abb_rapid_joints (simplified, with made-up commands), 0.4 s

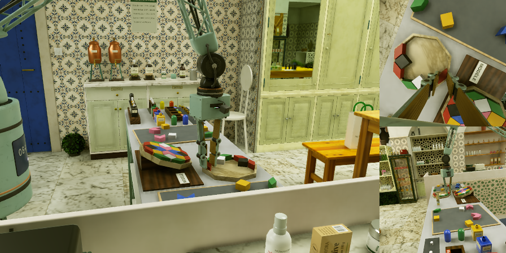R joints 6 52 109 -1 19 68, 761 -77 792, 0 0 -100, -96 -29 0, 28. Torso joints 165. Camera 449 -1046 1204, 23 93 -27, 97 -24 1
MoveAbsJ [5.9,51.8,109.0,-0.7,19.4,67.9], v10, fine, tool0;
g_MoveTo 28.2;
Set_torso [164.8];

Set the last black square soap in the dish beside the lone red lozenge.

MoveAbsJ [7.8,48.6,108.6,-0.7,22.8,67.0], v150, fine, tool0;
g_MoveTo 49.2;
